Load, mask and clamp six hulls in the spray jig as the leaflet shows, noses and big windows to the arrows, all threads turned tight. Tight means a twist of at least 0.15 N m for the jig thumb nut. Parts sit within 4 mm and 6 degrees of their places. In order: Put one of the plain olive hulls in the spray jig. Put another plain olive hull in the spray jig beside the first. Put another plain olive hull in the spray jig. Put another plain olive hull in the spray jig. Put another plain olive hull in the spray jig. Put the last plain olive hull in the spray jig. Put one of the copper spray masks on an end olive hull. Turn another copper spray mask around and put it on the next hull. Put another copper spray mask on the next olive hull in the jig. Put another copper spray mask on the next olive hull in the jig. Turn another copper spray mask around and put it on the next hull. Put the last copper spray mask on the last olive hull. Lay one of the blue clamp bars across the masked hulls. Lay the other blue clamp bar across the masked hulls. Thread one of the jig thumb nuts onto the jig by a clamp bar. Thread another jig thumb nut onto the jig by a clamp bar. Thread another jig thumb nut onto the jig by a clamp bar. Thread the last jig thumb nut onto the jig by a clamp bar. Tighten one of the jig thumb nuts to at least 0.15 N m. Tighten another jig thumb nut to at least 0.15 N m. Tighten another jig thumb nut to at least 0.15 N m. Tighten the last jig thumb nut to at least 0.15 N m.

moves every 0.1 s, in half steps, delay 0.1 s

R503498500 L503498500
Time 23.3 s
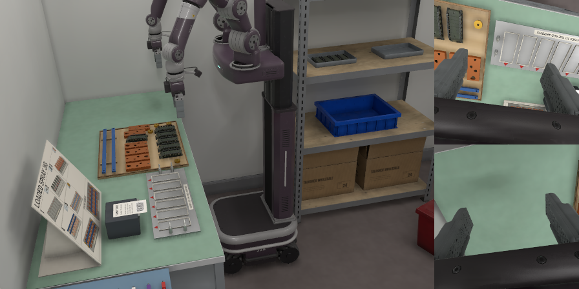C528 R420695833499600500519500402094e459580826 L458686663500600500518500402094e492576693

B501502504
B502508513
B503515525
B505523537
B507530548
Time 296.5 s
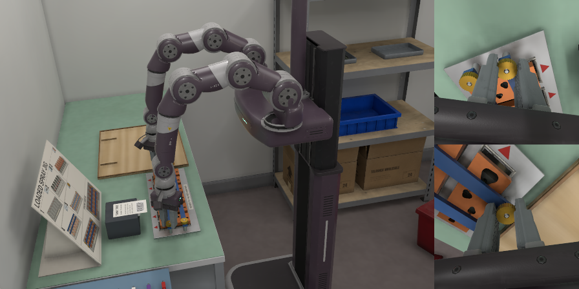C528 R431746662501600500416501554024e456624666 L450746566499600500411499546024e475624571

R502498499501546502500 L503498500499554498500
hold
L502498499500504500500
hold
hold
R503498500500534500500 L502498499500536500500
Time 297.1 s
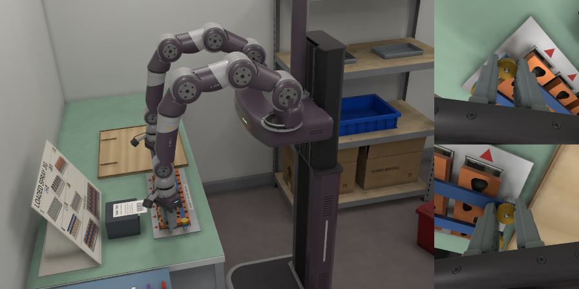C528 R431746662500600500434500575023e456624666 L450746566499600499431500572023e475624571

R503498500500564500500 L502498499498564501500
R503498500500546500500 L503498500500546500500
R503498500500518500500 L503498500500516500500
hold
hold
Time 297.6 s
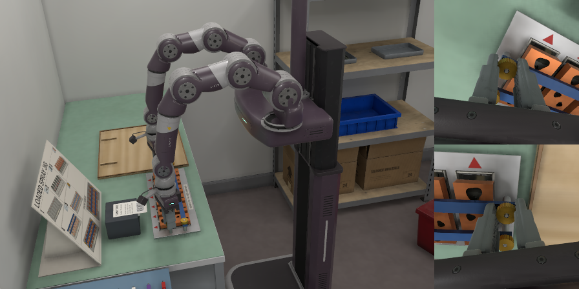C528 R431746662500600500460500592023e456624666 L450746566499600499457500590023e475624571

R502498499500500500513 L503498500500500500513
hold
hold
hold
R501496502 L500496500
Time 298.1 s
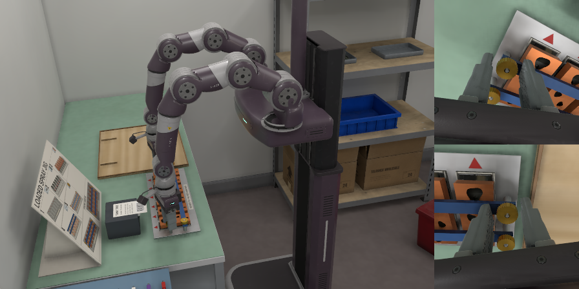C528 R431746662500600500460500592036e456624666 L450746566499600499457500590036e475624571

R501486502 L500484500
R503470500 L503470500
R506446501 L508446501
R515426504500500500524 L515426504500500500524
R537414507 L536414509
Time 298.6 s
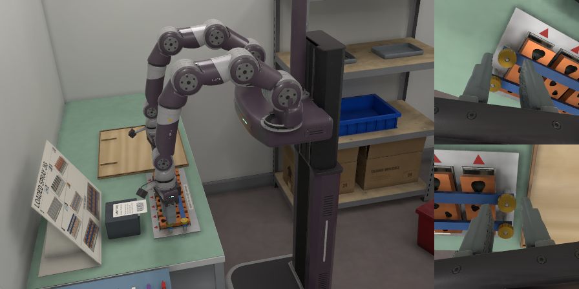C528 R432738662500600500460500592036e457618667 L451738566499600499457500590038e476618571

R559412509 L558412512
R565418512 L565418512
R563428511 L560430511
R545450507 L543450508
R526470506 L526470506
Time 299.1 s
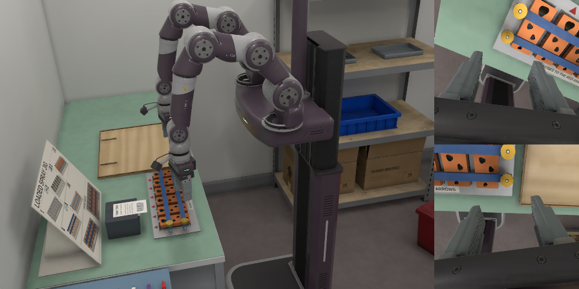C528 R447715665499600500460500592060e470593669 L466716569498600499457500590060e490593574

R512486503 L512486503
Re504498499 Le493494497
hold
hold
hold
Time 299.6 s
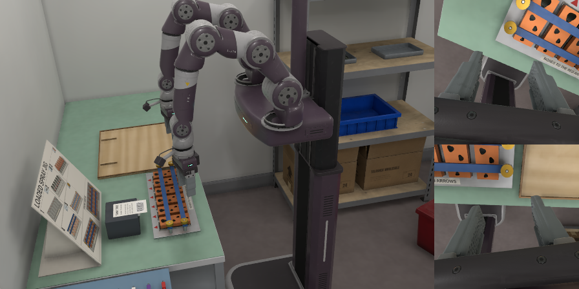C528 R449714666500600500460500592060e472591669 L467714570499600499457500590060e490591574

hold
hold
hold
hold
hold
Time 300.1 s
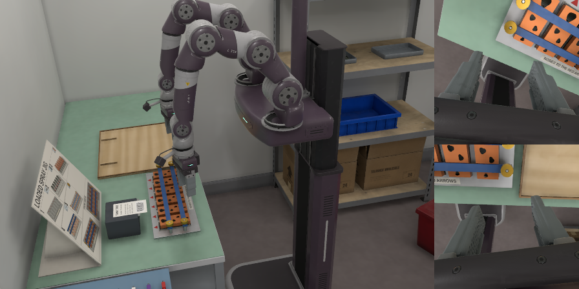C528 R449714666500600500460500592060e472591669 L467714570499600499457500590060e490591574

hold
hold
hold
hold
hold
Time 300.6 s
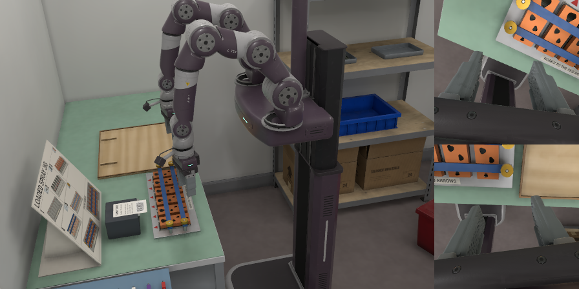C528 R449714666500600500460500592060e472591669 L468714570499600499457500590060e490591574

done
